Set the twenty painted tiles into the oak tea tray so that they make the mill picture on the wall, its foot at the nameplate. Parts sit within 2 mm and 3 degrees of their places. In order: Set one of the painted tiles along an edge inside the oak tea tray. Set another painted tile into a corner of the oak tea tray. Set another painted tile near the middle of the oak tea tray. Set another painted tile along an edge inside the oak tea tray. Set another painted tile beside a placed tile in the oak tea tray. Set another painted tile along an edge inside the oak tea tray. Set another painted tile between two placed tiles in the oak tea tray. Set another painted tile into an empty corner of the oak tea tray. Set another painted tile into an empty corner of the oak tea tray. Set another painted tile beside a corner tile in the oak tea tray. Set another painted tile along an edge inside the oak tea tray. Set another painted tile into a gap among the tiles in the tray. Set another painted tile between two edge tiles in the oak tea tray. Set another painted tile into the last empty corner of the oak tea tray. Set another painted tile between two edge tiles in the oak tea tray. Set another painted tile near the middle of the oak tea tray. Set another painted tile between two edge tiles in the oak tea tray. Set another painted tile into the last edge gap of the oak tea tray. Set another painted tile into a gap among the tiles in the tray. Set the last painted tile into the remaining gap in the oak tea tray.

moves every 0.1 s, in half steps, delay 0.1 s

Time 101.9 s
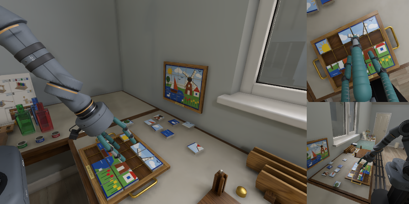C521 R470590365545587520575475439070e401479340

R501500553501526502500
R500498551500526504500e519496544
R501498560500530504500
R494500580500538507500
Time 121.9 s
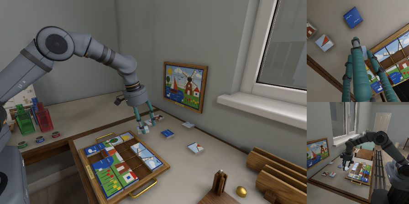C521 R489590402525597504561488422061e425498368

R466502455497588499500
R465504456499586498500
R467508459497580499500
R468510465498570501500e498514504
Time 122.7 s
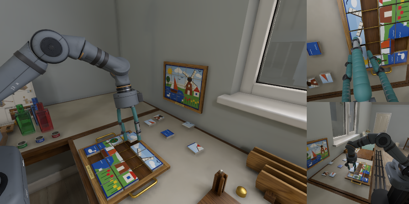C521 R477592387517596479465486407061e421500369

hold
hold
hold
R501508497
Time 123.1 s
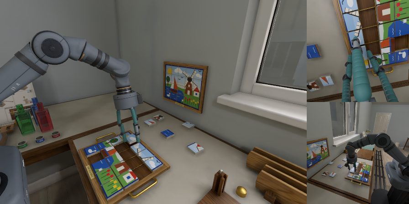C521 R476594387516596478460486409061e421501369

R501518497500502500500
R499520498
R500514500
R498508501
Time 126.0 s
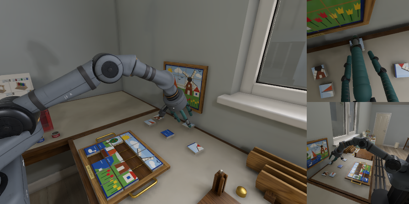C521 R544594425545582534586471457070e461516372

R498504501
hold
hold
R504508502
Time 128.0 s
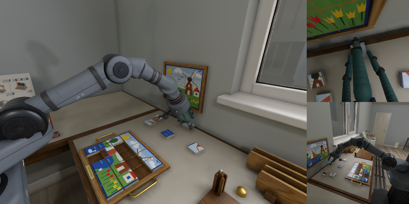C521 R548599428545582535586471457061e468517374

Re521478492
Re520482491
hold
Re516488488
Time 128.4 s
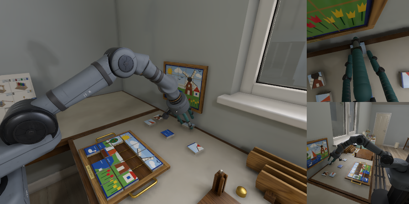C521 R548599428545582535586471457061e471512372

hold
Re517492485
hold
Re516498484
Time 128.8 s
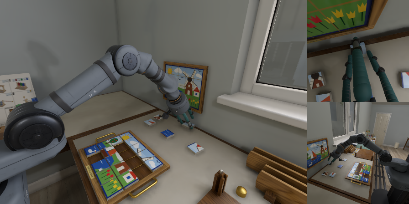C521 R548599428546582535586471457061e474510370

hold
Re512504481
hold
Re511512479
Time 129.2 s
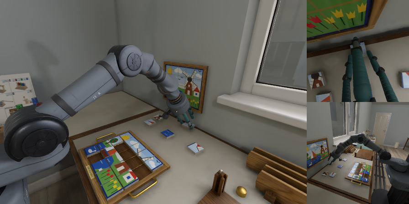C521 R548599428546582535586471457061e477510367

Re512518477
R499500498
R494496497e500504481
R486490492e495490484
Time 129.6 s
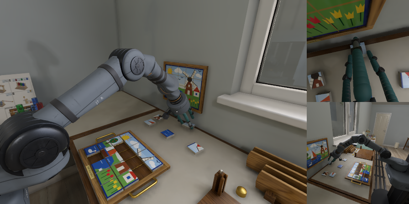C521 R548599428545582535586471457061e479512363

R478478483
R471468478
R464464475
R462468471499502503500
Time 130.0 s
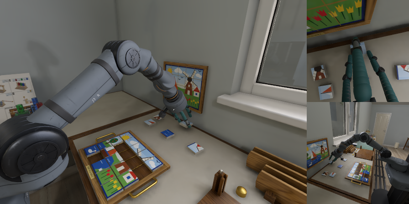C521 R544595425546582536586471458061e476507359

R466476474
R464482475498500504500
R442492457
R416496436497502502500e456452449
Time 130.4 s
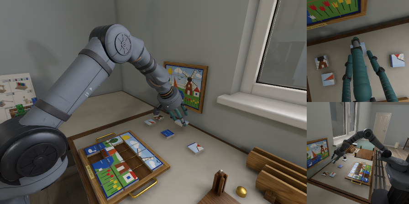C521 R536589419545582535586472457061e471498354

R402498425e451458436
R399502423498502504500
R399506423497502506500
R399506423
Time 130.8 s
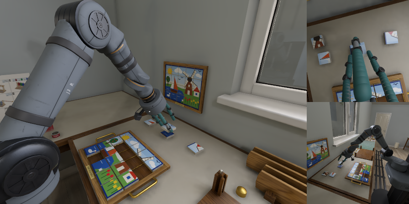C521 R517588405545583534585472456061e461489341

R400504425496500505500
R400504425
R400506425496502505500
R402508425
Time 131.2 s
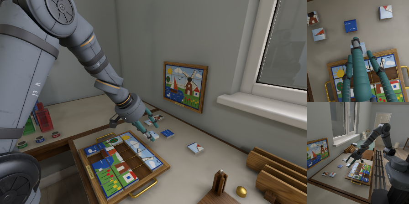C521 R492588387543584532586473456061e449484326

R411510432498502504500
R422510439498502504500
R443512455
R461512470
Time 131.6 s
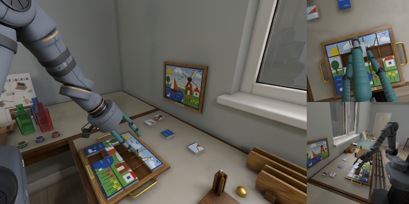C521 R474590373542585531586474455061e438481315

R479512484
R492508495
R500504500498500501500
hold
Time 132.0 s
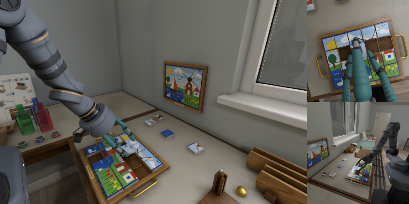C521 R470592370542586530586474455061e435481313

hold
hold
R497504499499496503500
R496508498498492504500
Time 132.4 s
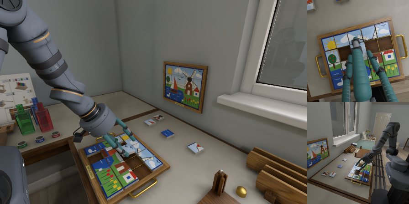C521 R470592370542586530586474456061e436481314

R497512499498492504500
R499514498
R500510500
R500506500
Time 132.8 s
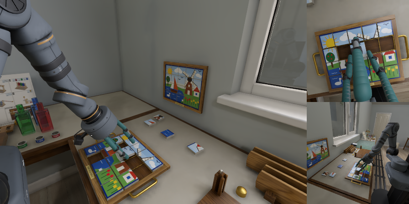C521 R470595370538587531588475460061e436482314

R501504502
R504504502500500500510
R504504502500500500509
R501502502
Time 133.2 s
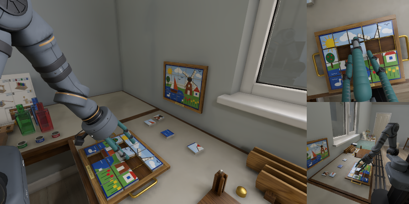C521 R470595370538587531588476460064e437482315

hold
hold
hold
R500492500
R501486497
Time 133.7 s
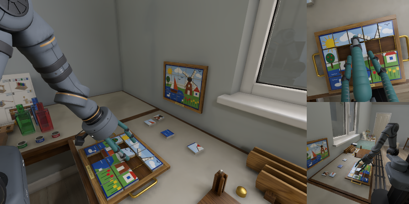C521 R470596371538587531588476460070e437482315

R503484482
R506488466
R506496459
R504506460
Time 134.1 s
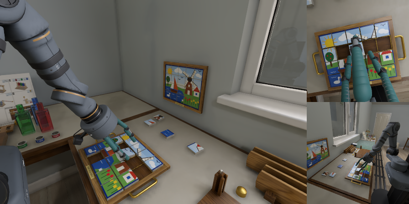C521 R471592367538587531588476460070e436480310

R503514477
R502516492
R503512501
R504508502
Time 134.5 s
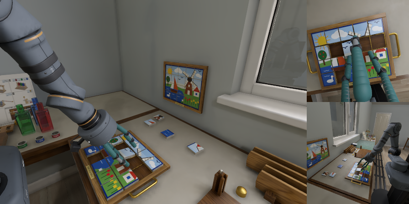C521 R471594362538587531588476460070e435481307

R507502508
R510500508
R509500507
R505500504
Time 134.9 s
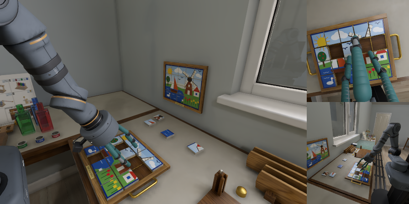C521 R473595363538587531588476460070e436482309

hold
R500500500
R494498494
R488494491
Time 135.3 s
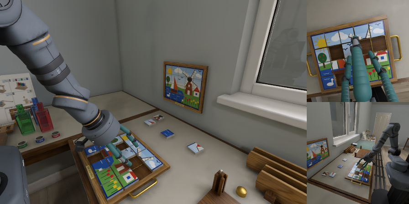C521 R473595363538587531588476460070e437482309

R490494492
hold
R500502500
hold
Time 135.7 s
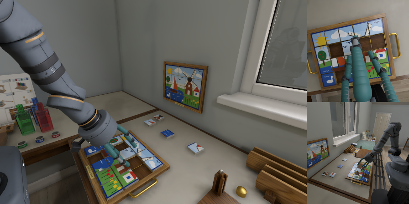C521 R472594362538587531588475460070e435481307

R500498500
R500488500
R504482502
R517480506498502501500
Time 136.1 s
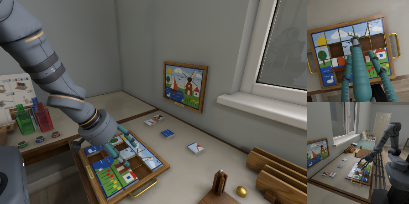C521 R471594362538587531588476460070e436480307

R535484507498502504500
R559488517494504506500
R579492523494506506500
R592498529493506509500
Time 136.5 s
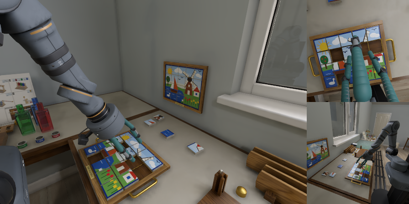C521 R479590363536589528588477459070e441478308

R600498527493506509500e556508548
R608498529492506507500
R614498528492506507500
R618498530493508509500
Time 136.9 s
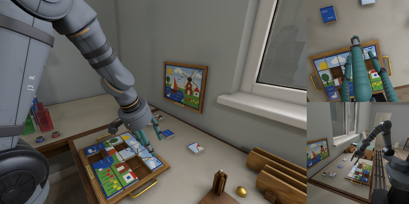C521 R499590369531592522588481456070e454479319

R617500529493508509500
R617504529493506509500
R618508530495506508500
R610512528494506506500
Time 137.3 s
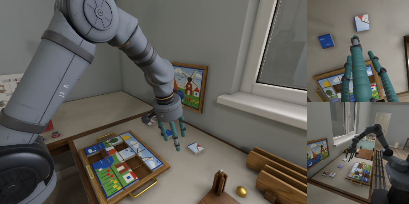C521 R524590376524596516587486453070e470488330

R598516524494506506500
R576518518496506505500
R557520513
R534518506499502498500
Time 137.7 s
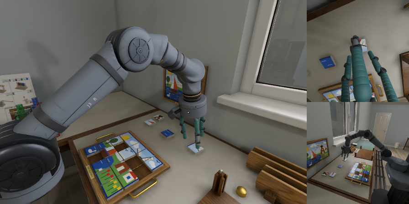C521 R544593381518598511586490449070e485503341

R514514501
R504508500
hold
hold
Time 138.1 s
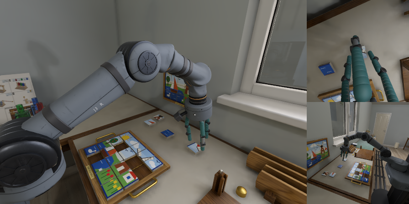C521 R549596382518598510585490449070e489508343

R499512498500498500500
R497524499
R497524499500498500500
R496516498500498500487
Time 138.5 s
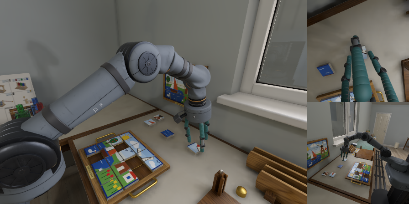C521 R549598382518598510586490449070e489509343

R499508498
R501502502
hold
R501500502
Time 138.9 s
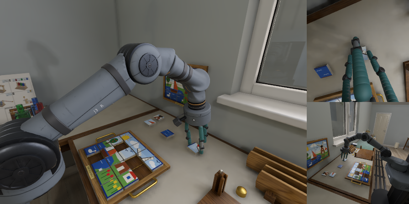C521 R548601382518598511586490450062e489509343

hold
R500500500500500500495
R500498500
R500480500
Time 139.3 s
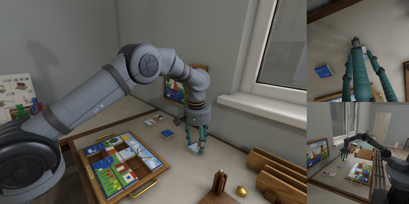C521 R548601382518598511586490450061e489509343

R499462498500502500500
R494458494500512500500
R486466488500524500500
R476476479500540500500
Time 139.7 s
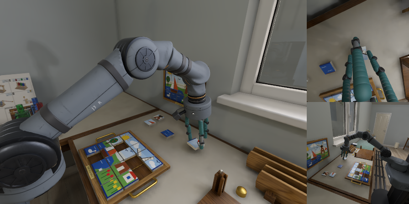C521 R548594381519598510583490445061e488506342

R467482471498554501500
R456488465498568501500
R450494462497576499500
R448500459499578498500e469474495
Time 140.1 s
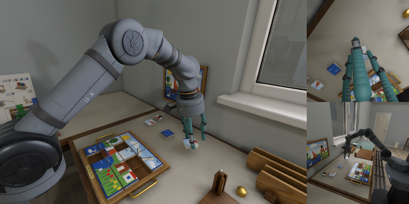C521 R540590375522598501552489415061e481498341

R445500458499578498500
R444500456498580501500
R443500462498580501500
R439502464496580500500
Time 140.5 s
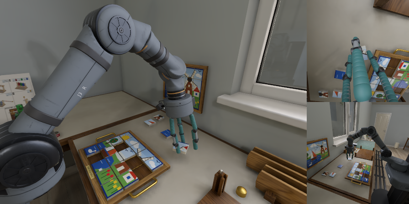C521 R530590367521597490504489401061e474492339

R438500462497580499500
R439498464498580501500
R436498466498580501500
R435500469497580502500
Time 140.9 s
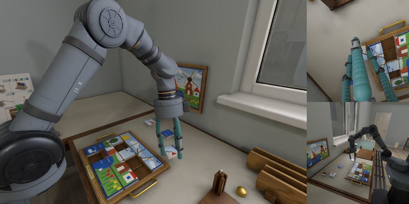C521 R517590359512597479447489416061e470489340

R436500470497578502500
R437500472497578502500
R438500474498578501500
R436502475498580501500
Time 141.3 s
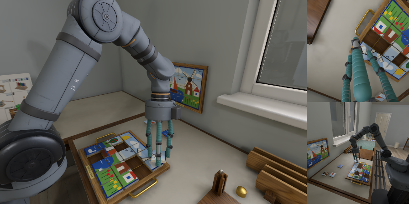C521 R503590353498597474410487459061e468486338

R440502477498576501500e497492472
R445506481498572504500
R453508484499562503500
R465510488499548503500
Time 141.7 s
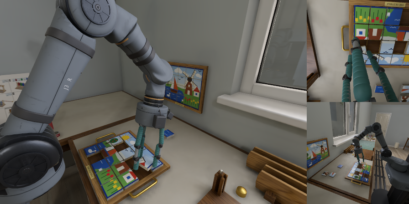C521 R489591347482596480403487521061e467484333

R477510493498532501500
R488508495498516501500
R496506498
R500504500
